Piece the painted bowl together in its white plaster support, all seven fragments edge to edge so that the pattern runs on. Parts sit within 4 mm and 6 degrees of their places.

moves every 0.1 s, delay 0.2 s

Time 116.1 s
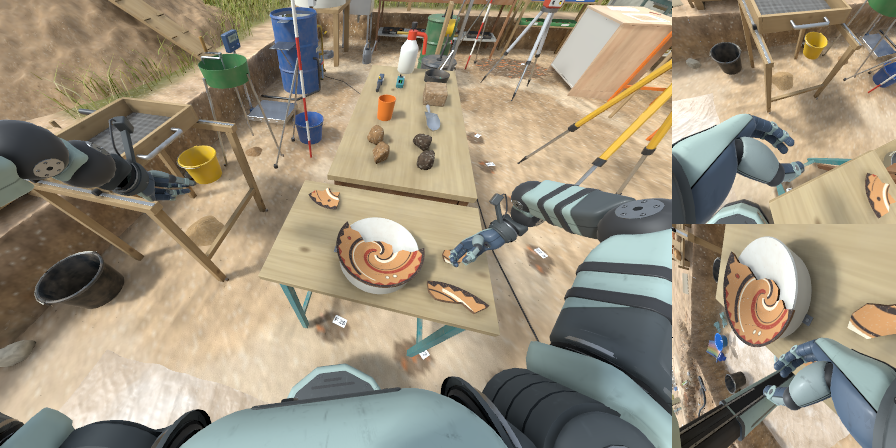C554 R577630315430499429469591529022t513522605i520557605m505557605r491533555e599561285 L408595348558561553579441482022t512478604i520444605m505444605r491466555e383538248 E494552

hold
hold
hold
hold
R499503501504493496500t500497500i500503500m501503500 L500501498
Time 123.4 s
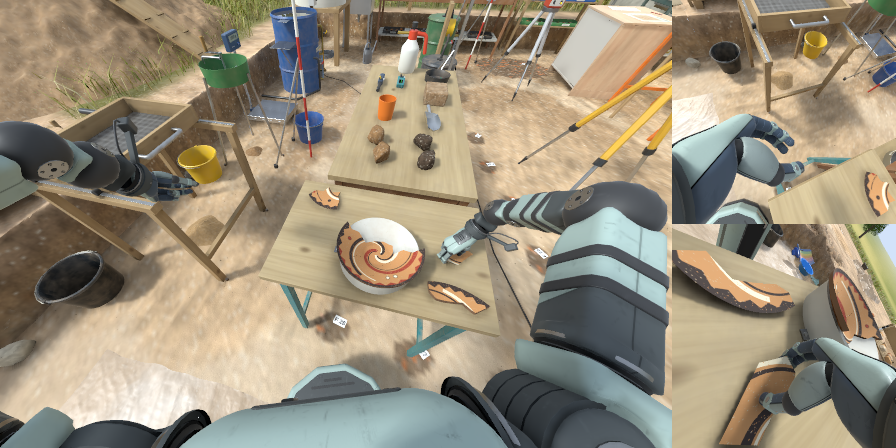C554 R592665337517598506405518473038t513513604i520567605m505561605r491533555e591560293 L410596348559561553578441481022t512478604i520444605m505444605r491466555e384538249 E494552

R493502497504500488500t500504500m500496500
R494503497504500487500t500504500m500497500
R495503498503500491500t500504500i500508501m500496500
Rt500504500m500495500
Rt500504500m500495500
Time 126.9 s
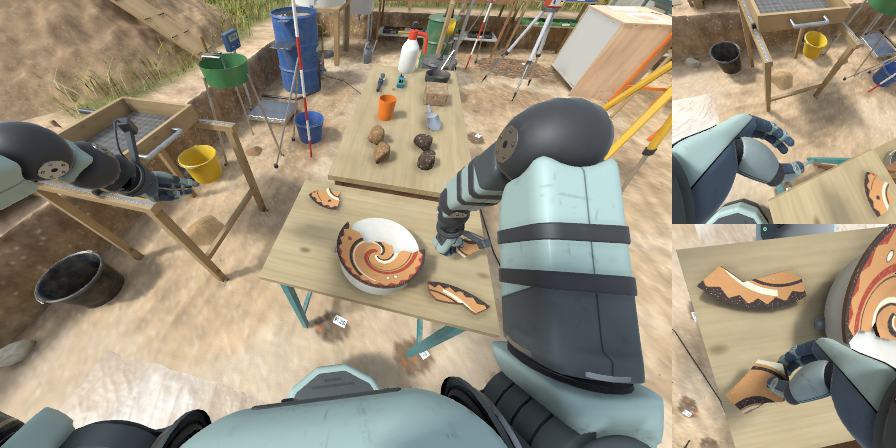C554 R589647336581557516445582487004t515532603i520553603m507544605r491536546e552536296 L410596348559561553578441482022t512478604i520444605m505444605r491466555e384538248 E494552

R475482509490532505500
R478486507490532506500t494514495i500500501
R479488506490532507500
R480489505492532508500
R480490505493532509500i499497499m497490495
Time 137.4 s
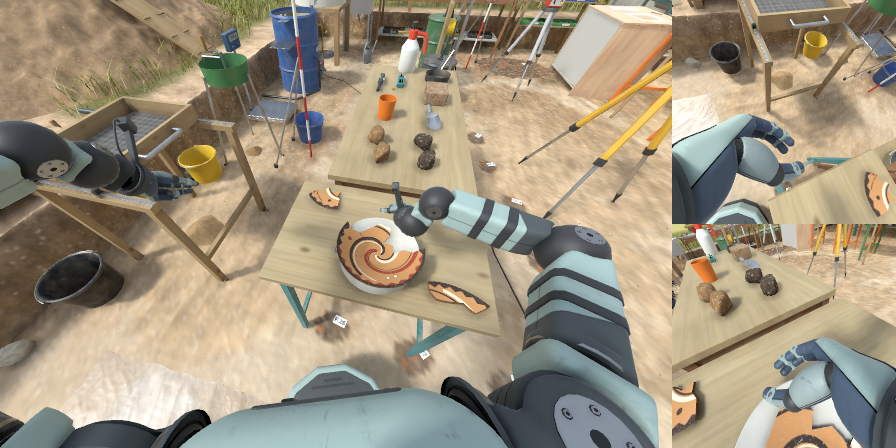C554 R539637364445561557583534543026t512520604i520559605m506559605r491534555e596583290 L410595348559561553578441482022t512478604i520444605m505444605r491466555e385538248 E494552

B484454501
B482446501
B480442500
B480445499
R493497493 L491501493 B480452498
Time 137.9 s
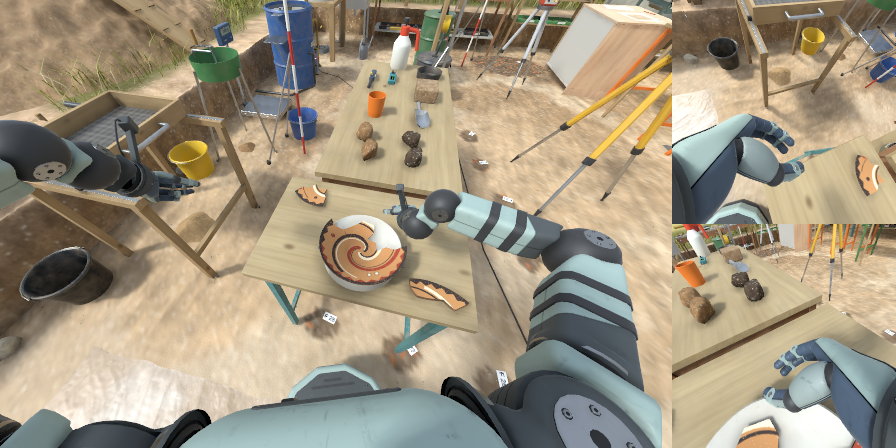C555 R542637360445561557584534543026t512520604i520559605m506559605r491534555e603582283 L413595344559561553579441481022t512478604i520444605m505444605r491466555e390537241 E494552

B482463496
B485476496
R489503505 B493490498
hold
R508510511 L509504514
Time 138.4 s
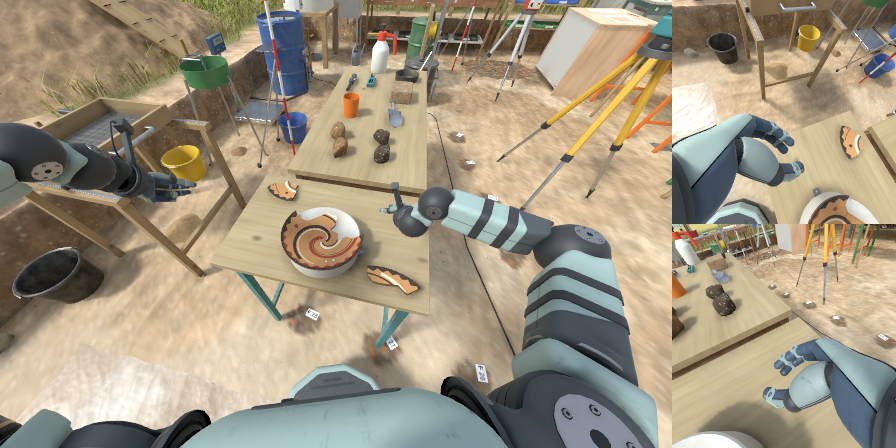C553 R539634368445560558583533544026t512520604i520559605m506559605r491534555e597583299 L410594351559560554578440481022t512478604i520444605m505444605r491466555e388538258 E494552

R506501502
R501494494
L500496492
R500499499
hold
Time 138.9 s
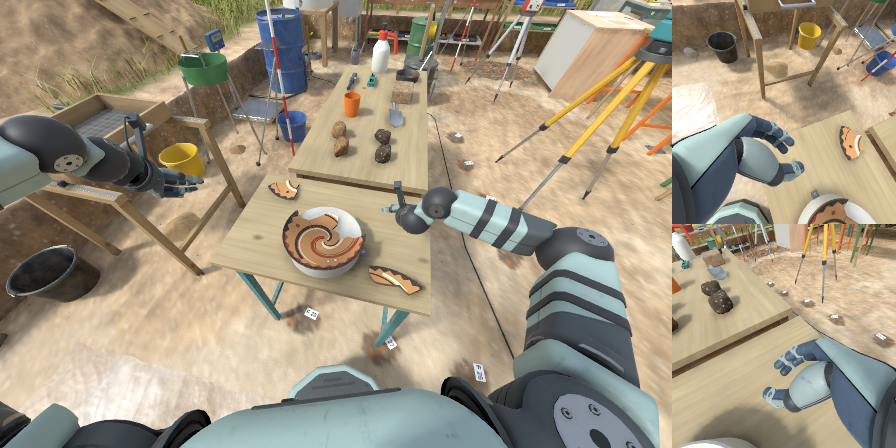C553 R542637368445561557584534543026t512520604i520559605m506559605r491534555e599583294 L413595351558561553579441482022t512478604i520444605m505444605r491466555e390537256 E494552

hold
hold
R504501484496503500500t500499500i500502500m500501500 L500499497
R509506471491506501500t500497500i500503500m500503500
R512508458486508502500e503488500
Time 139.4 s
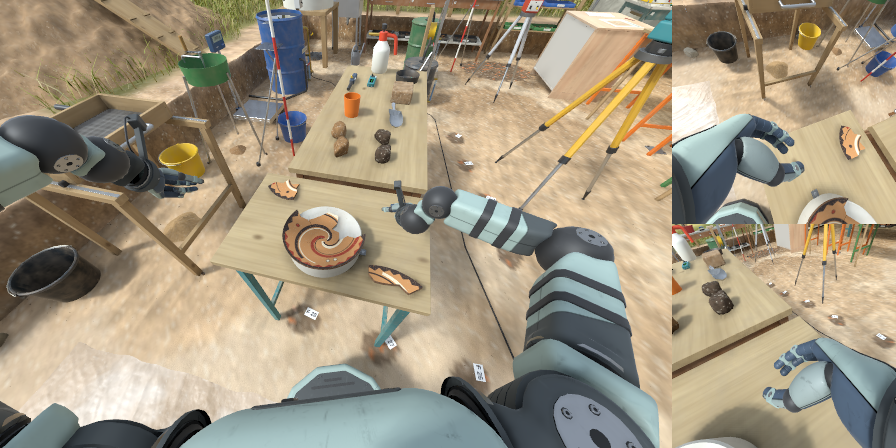C553 R542637368445561557584534543026t512520604i520559605m506559605r491534555e599583294 L413596351559561553579441482022t512478604i520444605m505444605r491466555e390537255 E494552

R515509449483510502500e503480499
R517508446481511503500e507477496
R517510446480512504500e509477492 Le504500506
R518512446480512505500e511480489
R518513446480512506500e515483484
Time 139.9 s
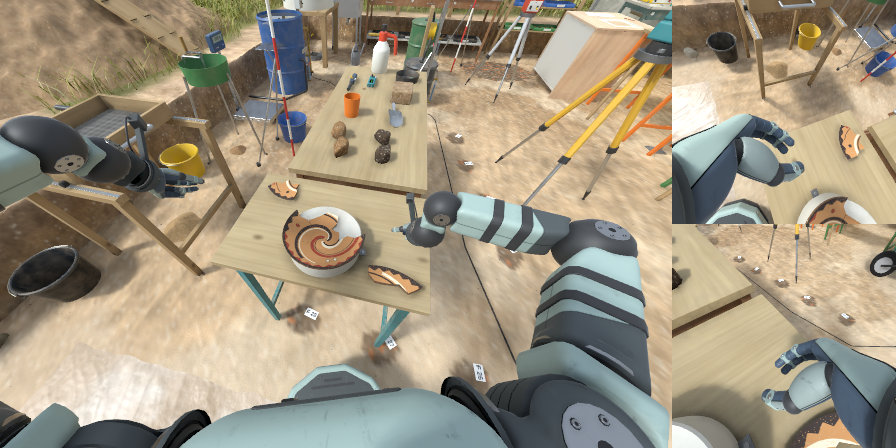C553 R551642344451574546587547516032t512517604i520561606m506562605r491534555e602573292 L413596351559561553579441482022t512478604i520444605m505444605r491466555e390537255 E494552

R517516447479512508500e516487481
R515519451479512508500e515492482
R512522463482511508500e510497487
R508524475486509507500e507501492 L498501499
R503515488492505504500e502504498
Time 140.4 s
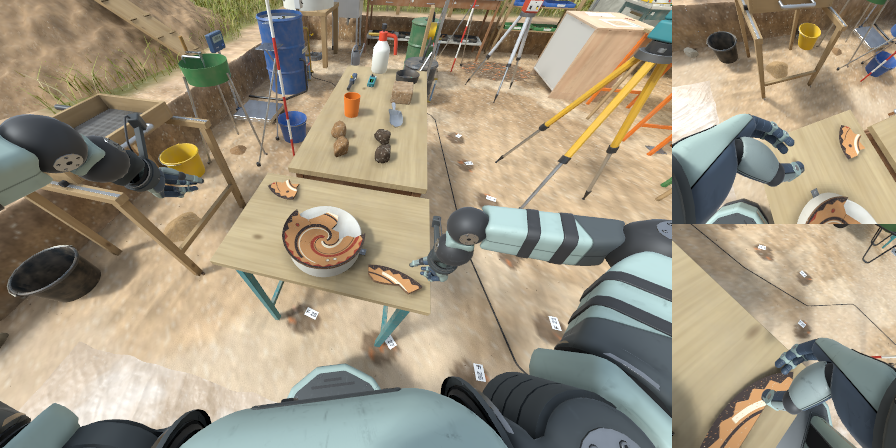C553 R560651317450582528580556478032t512517604i520562606m506562605r491534555e609567283 L413595351558561553579441482022t512478604i520444605m505444605r491466555e389536256 E494552

R500505496
hold
R499499498
hold
R500502498
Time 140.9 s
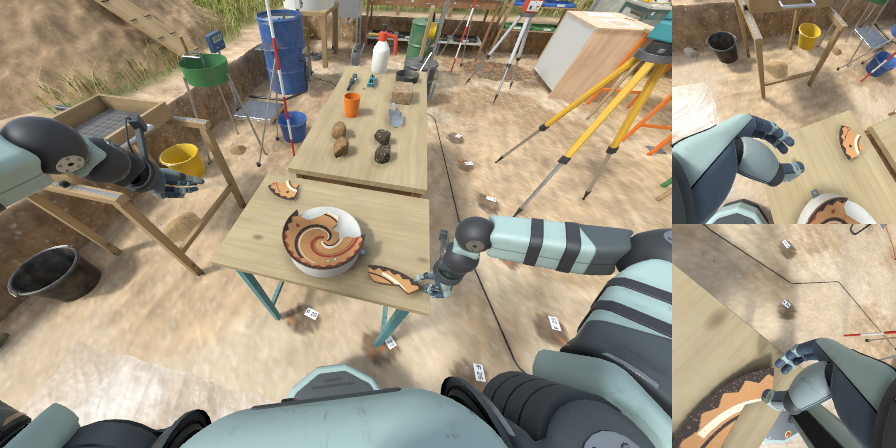C553 R562657312448582523575557467032t512517604i520562606m506562605r491534555e610568281 L413596352559561553579441482022t512478604i520444605m505444605r491466555e389537256 E494552

R500504498
R500505498
R501505498
R501505498
R500505498
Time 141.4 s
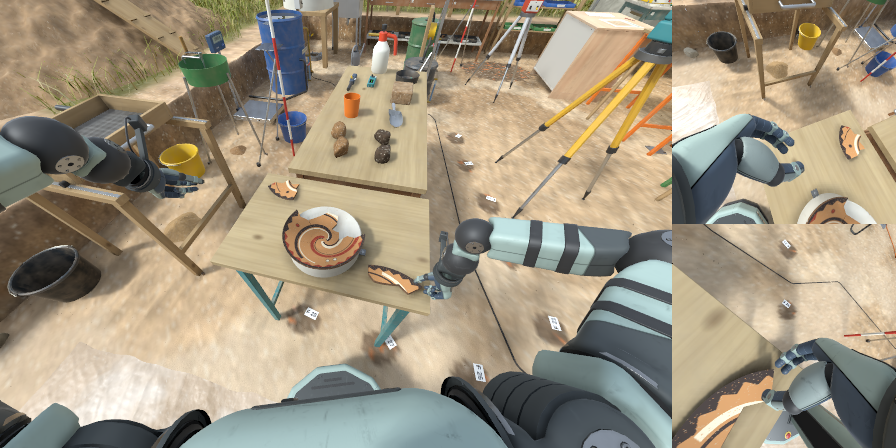C553 R562659312448582523575557467032t512517604i520562606m506562605r491534555e611569281 L413596352558561553579441482022t512478604i520444605m505444605r491466555e389537256 E494552

R500505499
R499506499
R499506499
R499505498
R499505498
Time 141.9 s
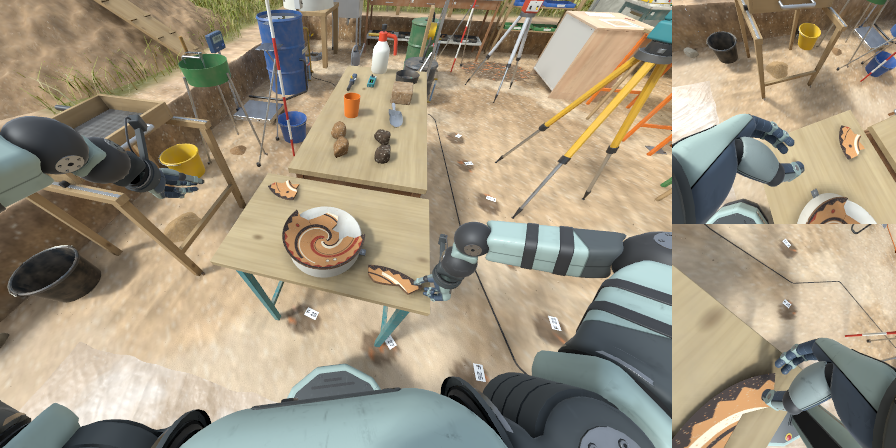C553 R563662312448582523575557467032t512517604i520562606m506562605r491534555e610570282 L413596352558561553579441482022t512478604i520444605m505444605r491466555e389537256 E494552

R499505499
R499499499
hold
hold
hold
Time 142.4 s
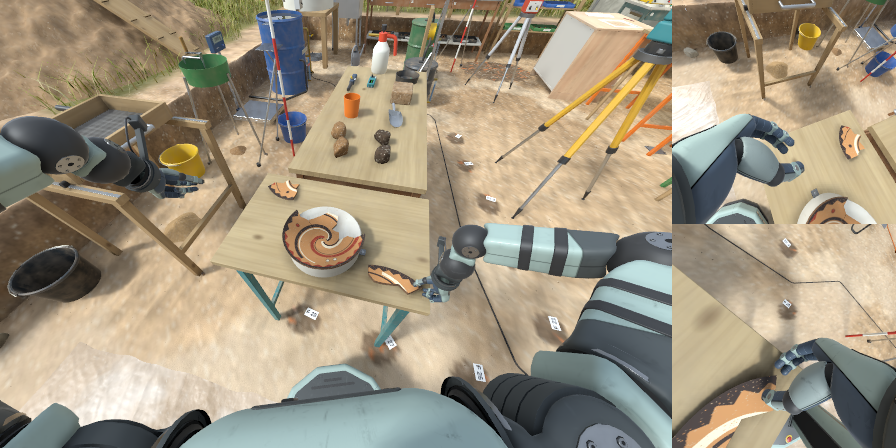C553 R563664312448582523575557467031t512517604i520561605m506561605r491534555e610571283 L413596352558561553579441482022t512478604i520444605m505444605r491466555e389537256 E494552

hold
hold
R492500502
R485499505
R484499506
R487498504t500502500i500498500m500498500
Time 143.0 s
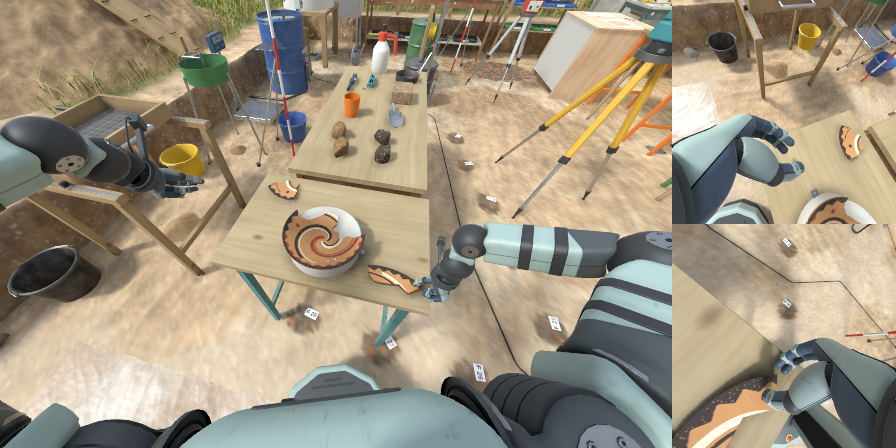C553 R562663312448582523575557467032t512517604i520561605m506562605r491534555e609571283 L413596352558561553579441482022t512478604i520444605m505444605r491466555e389537256 E494552

R493498501t500505500i500495500m500495500
Ri500494500
Rt500504500i500494500m500495500
Rt500503500i500494500m500495500
Rt500503500i500494500m500495500
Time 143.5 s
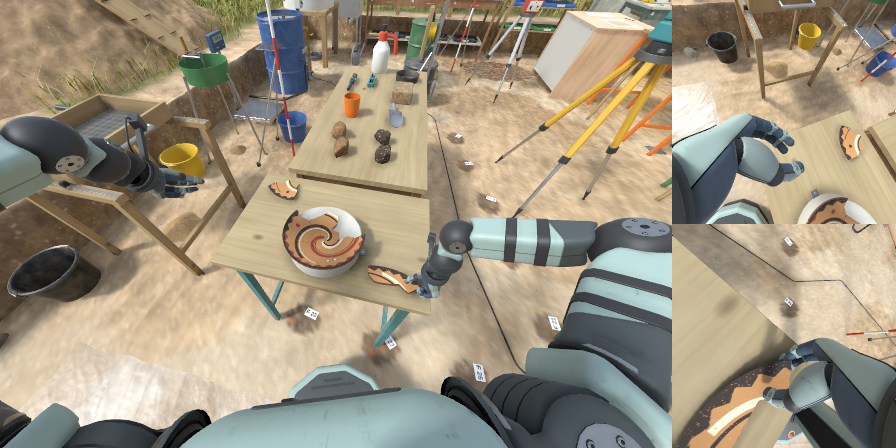C553 R557663314448582523575557467023t512521604i520557606m506557605r491534555e605570288 L413596351558561553579441482022t512478604i520444605m505444605r491466555e389537256 E494552

Rt500503500i500494500m500495500
Rt500503500i500494499m500495500
Rt500504500i500493499m500495500
Rt500504500i500494500m500495500
Rt500499500i499500500m500495500
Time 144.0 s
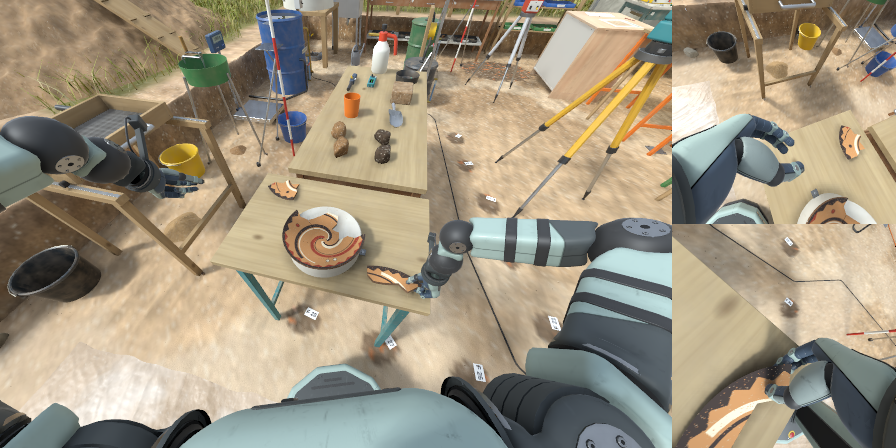C553 R557663314448582523575557467011t513525604i520548605m506550605r491534555e605570288 L413596351558561553579441482022t512478604i520444605m505444605r491466555e389537256 E494552

Rm500495500
Rt501507499i499495499m499498499
Rt501515496i499491497m499497497r500500498
R499499499501500501500t501516496m499496497
R500495498504500507500r500500497
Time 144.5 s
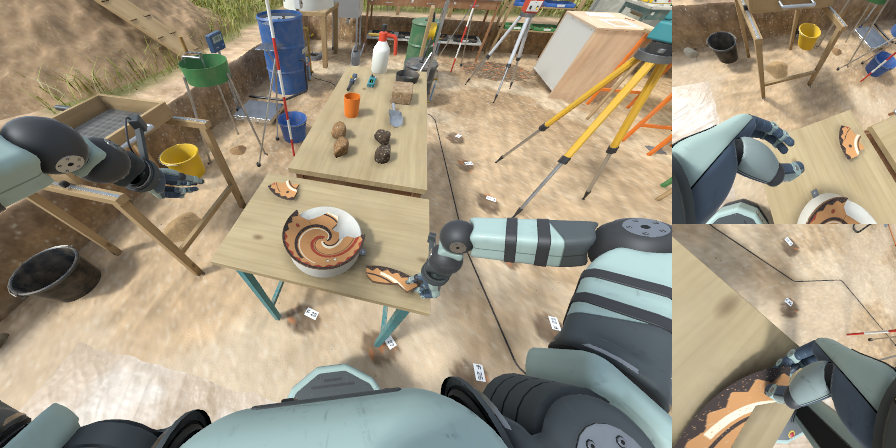C553 R557663314447582523575557467008t513525605i520546606m505545605r491534555e605570288 L413596351558561553579441482022t512478604i520444605m505444605r491466555e389537256 E494552

R501491498506500514500
R502486497508500518500r500500498
R501480497508500518500t502512496r500500498
R500468498507500514500 L499500498
R499457499505500510500i498494498m500495497r500500498
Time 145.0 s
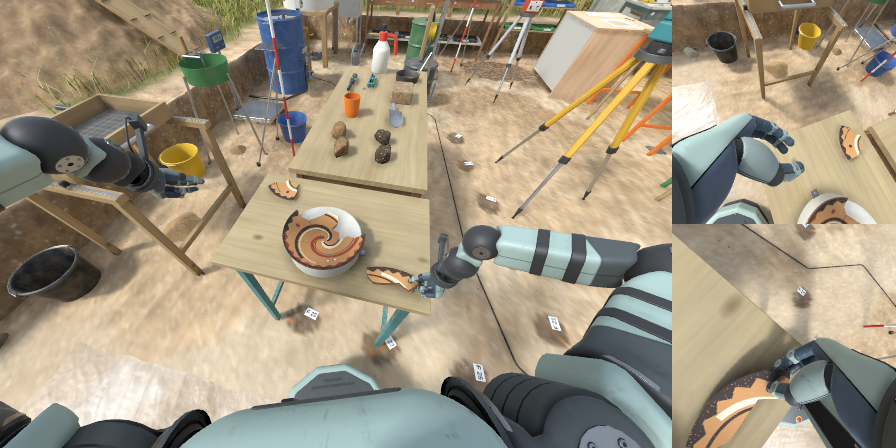C553 R557658314432567530561575473004t512528604i521544605m505545605r491534552e618572270 L413596351558561553579441482022t512478604i520444605m505444605r491466555e389537255 E494552

R498453499503500507500t502513495i497493497m500494497r500500498
R498452499502500505500t502516494i497492497r500501498
R499452498501500503500t502518493r500501498
R499454498
R499471498i498491496r500501499
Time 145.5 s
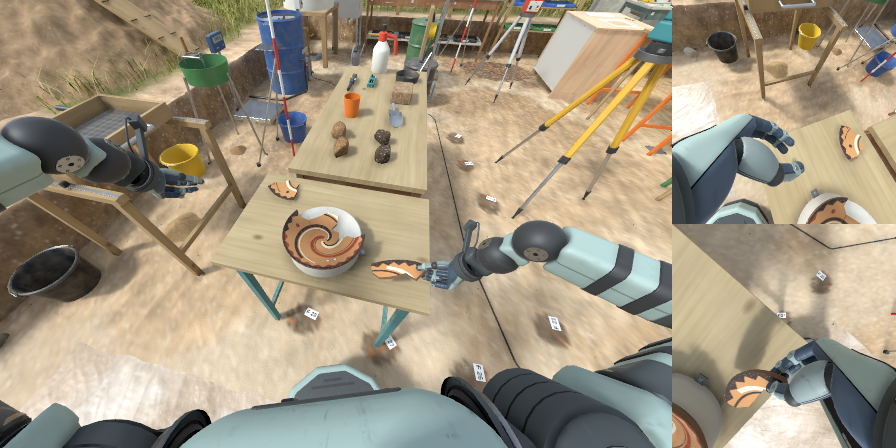C553 R557635314423553535549585479003t513528604i519544605m505544604r491535549e623572257 L412596352559561553579441482022t512478604i520444605m505444605r491466555e389537256 E494552

Rr500501499
hold
hold
B500501501
B504508507
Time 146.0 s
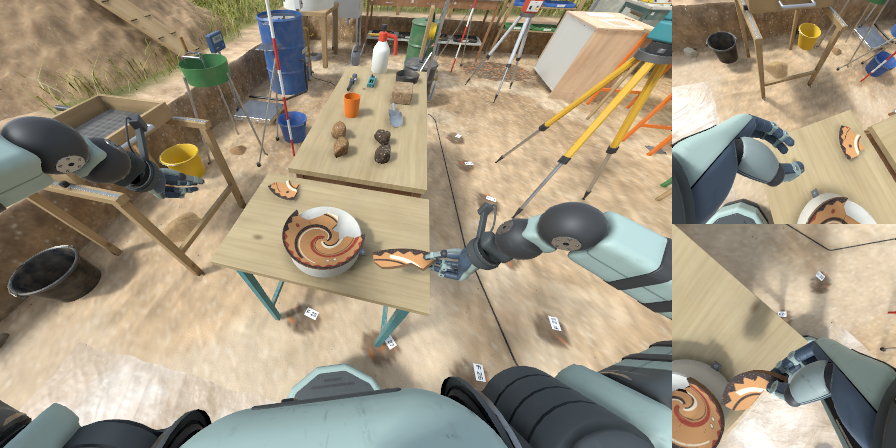C553 R557625314423553535549585479003t512528604i519544605m505544604r491536547e623570257 L412596352558561553579441482022t512478604i520444605m505444605r491466555e389537256 E494552

B511522519
B517537531
B521547538
B523551541
B521546540
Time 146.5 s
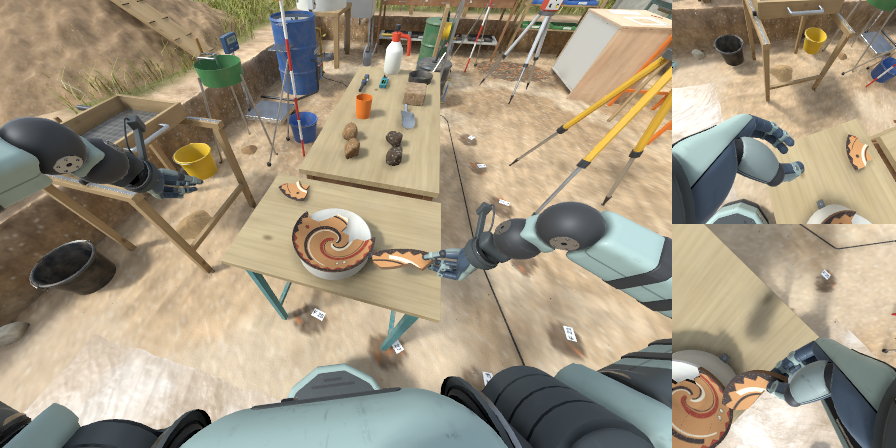C554 R552626313422552535547585478003t512528604i519544605m505544604r491536547e610569259 L408595350558562553579442482022t512478604i520444605m505444605r491466555e376538251 E494552

B516536535
R500496490 B508522520
R512498487501500503500
hold
L520488484
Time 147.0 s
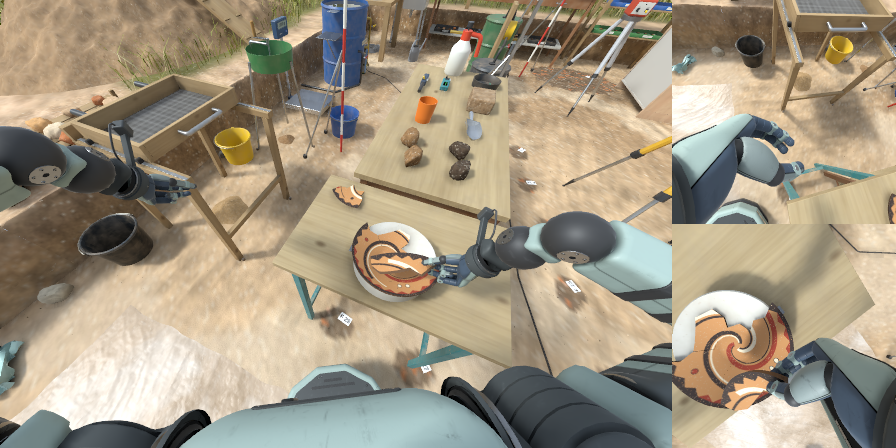C555 R559624305424556534551583478003t512528604i519544605m505544604r491536547e632573238 L414599343560560553577439482022t512478604i520444605m505444605r491466555e393537237 E494552

R508498492
L495512495
hold
hold
R481499508
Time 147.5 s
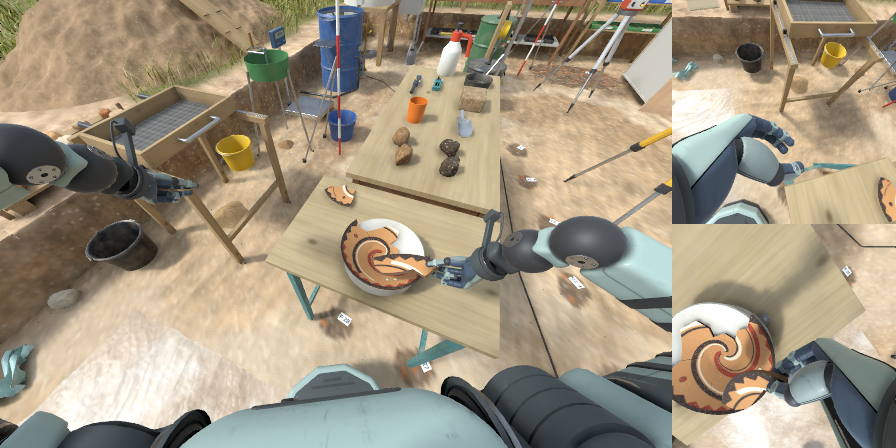C553 R552625309422551536547586480003t512528604i519544605m505544604r491536547e613572252 L409592346558561554580443480022t512478604i520444605m505444605r491466555e375538248 E494552

L493500501
R502497493 L506492493
R508501496503499502500 L511493487501500501500 B500499498
R510506511506495504500
R509511533510491506500
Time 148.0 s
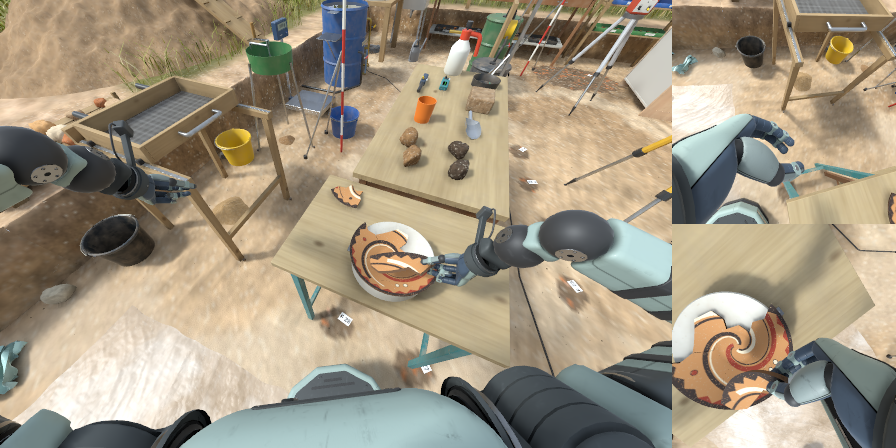C555 R556625306423554535550584479003t512528604i519544605m505544604r491536547e625571243 L412598344560561552578440482022t512478604i520444605m505444605r491466555e387538240 E494552

R504514553514488507500
R498515566516486507500
R494517571516485508500
R494519568516485509500t501518493m499496498
R498519560516485511500
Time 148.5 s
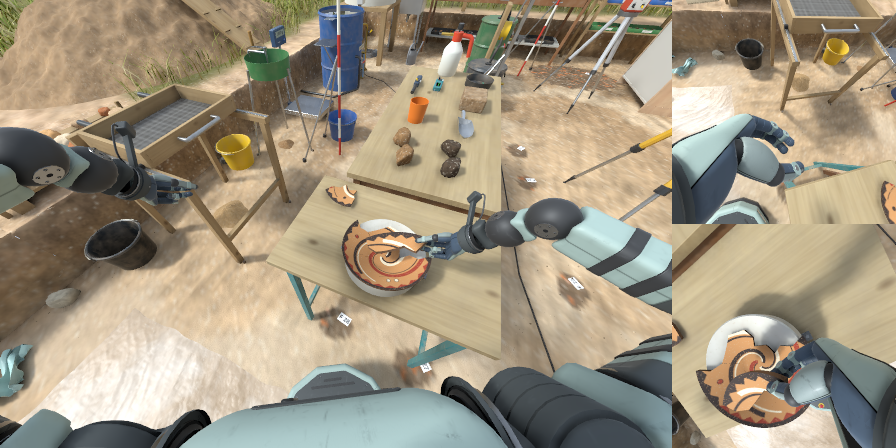C554 R553632336411536528539592508003t512528604i519544605m505544604r491536547e612569263 L407596347559561553578440481022t512478604i520444605m505444605r491466555e378540248 E494552

R501519549516485513500
R499522531514485513500
R496522514511486512500
R490513498505490509500
R483504488
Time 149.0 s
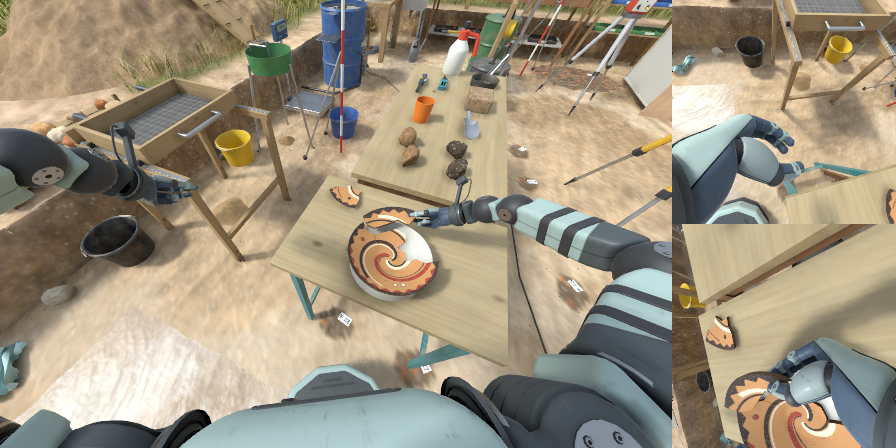C554 R559643360401512510515591539003t511528604i519543605m504545604r491536547e608577275 L411598344560561552578440482022t512478604i520444605m505444605r491466555e384539241 E494552

hold
hold
R474499487497498503500
R476500486495501504500
R480501485494502504500
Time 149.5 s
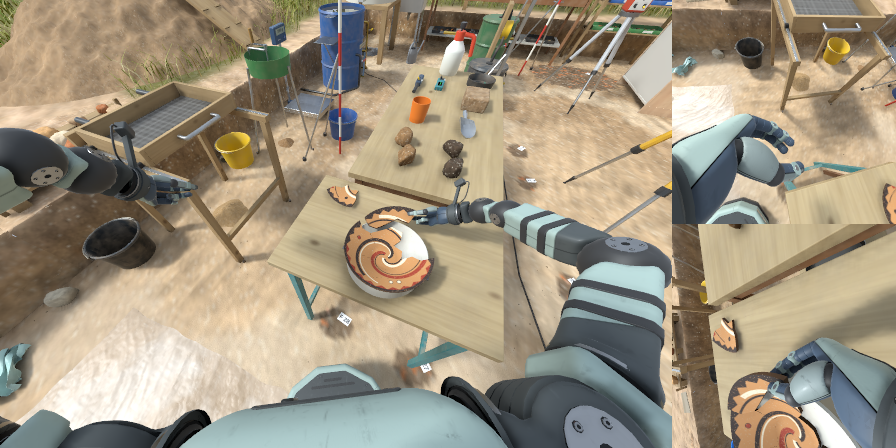C554 R557645364401508508510590542003t511529604i519543605m504545604r491536547e603579280 L409597345559561553578440481022t512478604i520444605m505444605r491466555e381539245 E494552

R483501484495502504500
R484502484497500504500
R485504485 L498498494
R485505486
R483504487
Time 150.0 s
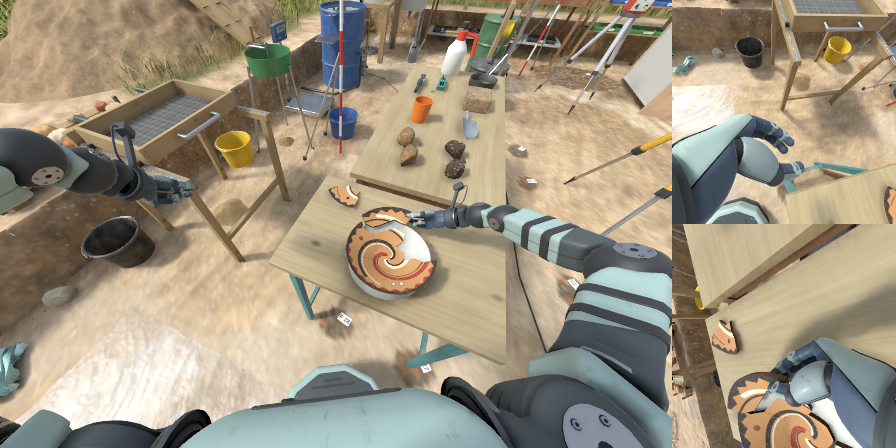C554 R556647362401505515510593536003t511529604i519543605m504545604r491536547e606580276 L410597345559561552578440482022t512478604i520444605m505444605r491466555e383539243 E494552

R482503487
R482501486498496502500
R483500486t504517493
R485500486499496502500t503513495i499493497m500496499
Rt501504499i500498499m500499500
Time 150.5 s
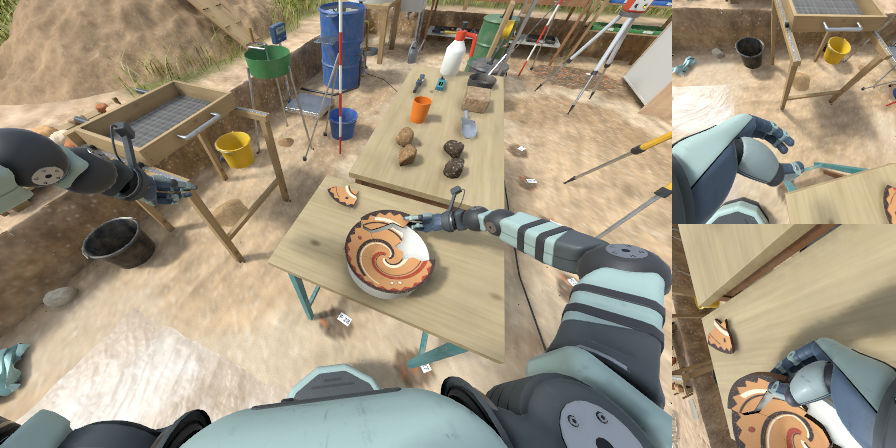C554 R555649361401505514510593536003t511529604i519543605m504545604r491536547e605581277 L409597345559561552578440482022t512478604i520444605m505444605r491466555e382539244 E494552

Rt499500500i500501500m500501500
R486498487t499500500
Rt500500499i500501500m500501500
Rt500499500m500501500
Rt500497500i500503500m500503500
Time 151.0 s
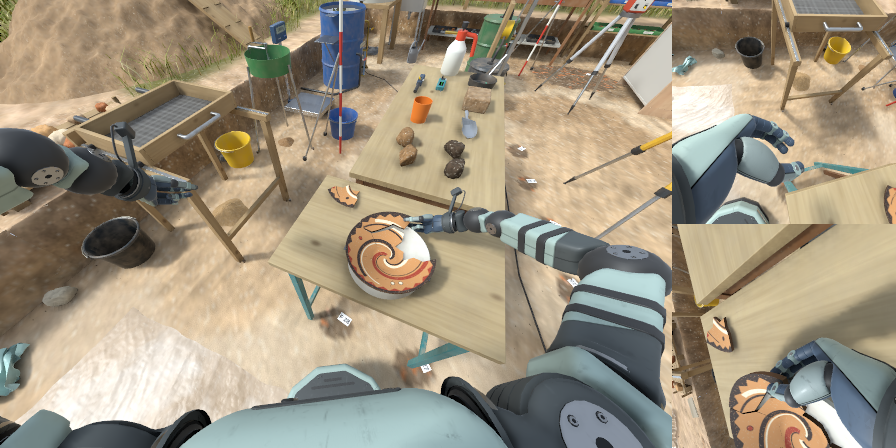C554 R555649361401505514509593536007t511527604i519545605m505546604r491536547e606581276 L410597345559561553578440482022t512478604i520444605m505444605r491466555e382539243 E494552

Rt501493500i500509500m500509500r500499502
Rt501494500i500513499m500512500r500498505
Rt501498500i500509500m500512501r500498505
Rt501501500i501503500m501508501r500499505
Rm501500501r500500504
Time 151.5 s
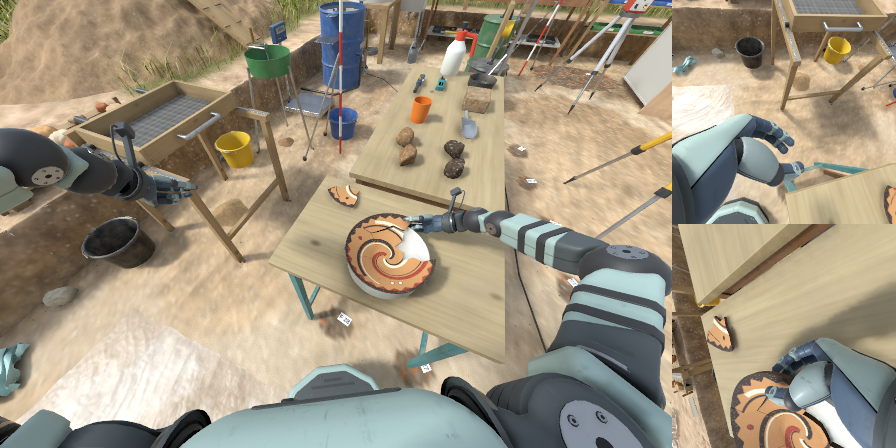C554 R555649361401505514509593536022t511521604i519556605m505556604r492534550e605581277 L409597345559561553578440482022t512478604i520444605m505444605r491466555e382539244 E494552

L496499496
R488497492m500497500
R489496496499496502500
R489495499498495502500
R488492499498495502500
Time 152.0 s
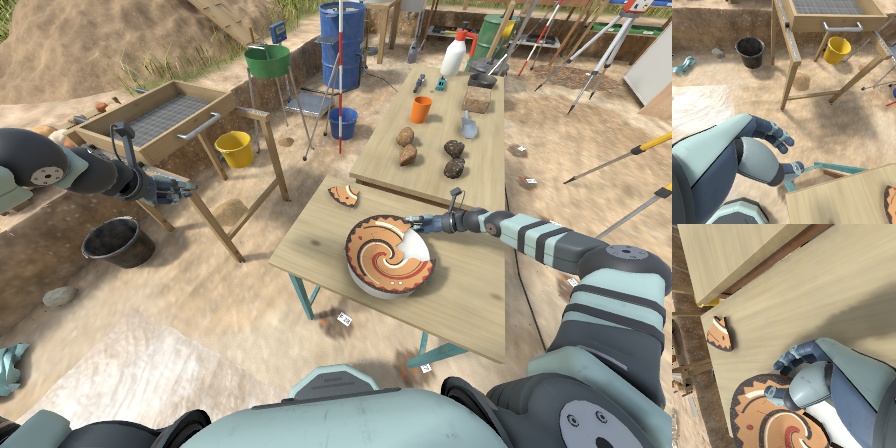C554 R555649361401505514509593536022t512522604i520557605m506558605r491534555e605581277 L410597345559561553578440482022t512478604i520444605m505444605r491466555e382539243 E494552

R487481497
R485470493
R484461489
R482459486
R480473485498495502500
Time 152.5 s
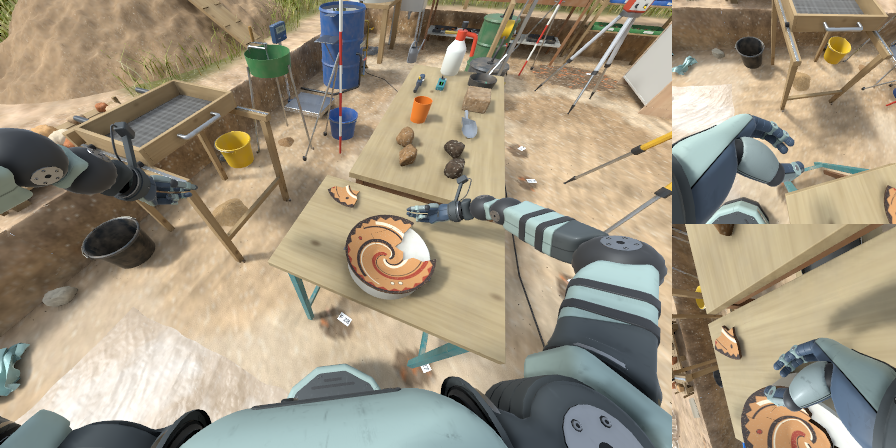C554 R560640367401505514510593536022t512522604i520557605m505557605r491534555e604576278 L410597345559561552578440482022t512478604i520444605m505444605r491466555e382539243 E494552

R479491484
hold
hold
B500500501
B505502506
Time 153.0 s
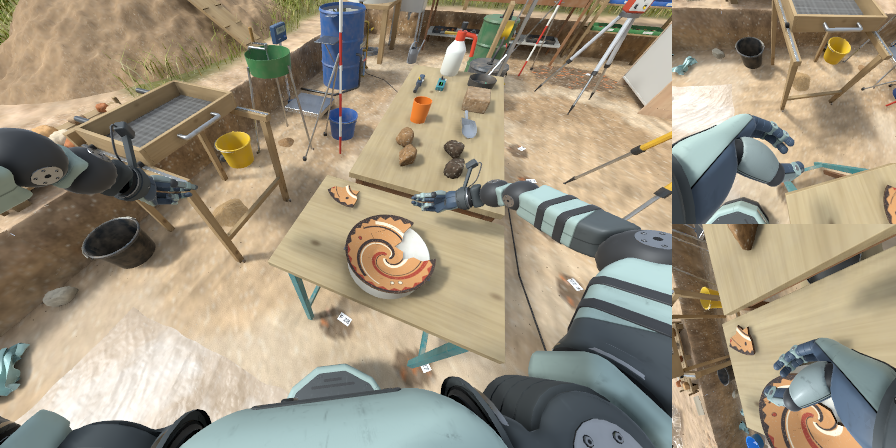C554 R560631368401505513509593536022t512522604i520557605m505557605r491534555e605572278 L409597345559561553578440482022t512478604i520444605m505444605r491466555e382539244 E494552

R480500485 B513506515
B523511526
B532515535
R481503496 B539519542
R488503500 B543522547
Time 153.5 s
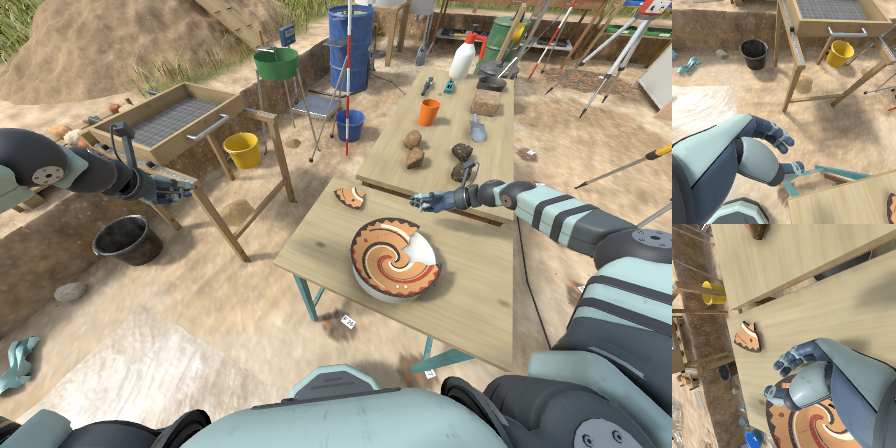C554 R556630369401504512508593536022t512522604i520557605m505557605r491534555e598573287 L407596347559561553578440481022t512478604i520444605m505444605r491466555e377540249 E494552

R495500499500500500500 L495502501 B545524550
R500497494 B545526551
R500496490 B543524548
B539522543
R495500490 B534518537
